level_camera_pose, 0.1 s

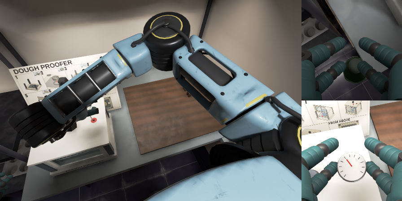R -228 396 295, -6 69 73, 100 -1 8, 31, tips 18 -24 131, 19 24 131, -19 26 131, -19 -26 131. L -521 569 83, 9 87 48, 97 3 -24, 16, tips 19 16 131, 19 -16 131, -19 -16 131, -19 16 131. Base. Head -32 52. Camera 659, 0 78 62, 100 0 0
R443599324494569573600499508031t500500500i500500500m500500500r500500500 L370642271509587548597503476016t500500500i500500500m500500500r500500500 B500500500 E500500

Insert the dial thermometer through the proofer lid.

R443602323494569573600499508032m500477492r500523492 Li500499500r500501500 E501500
